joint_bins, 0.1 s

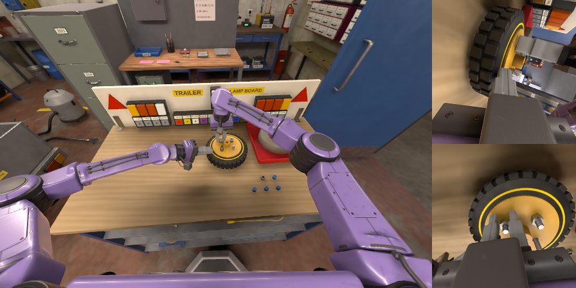R joints 90 8 93 56 -55 -113 80, 607 -30 73, 0 0 -100, 7 -100 0, 20. L joints 80 52 81 108 -50 -13 43, 540 23 67, 37 -85 -36, 14 -33 93, 0. Torso joints 732. Base. Head -1 48. Camera 127 -1 567, 67 -1 -74, -1 -100 0

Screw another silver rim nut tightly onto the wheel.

132 129 121 129 132 133 161 2 128 128 128 128 128 128 128 0 128 128 128 128 128 128
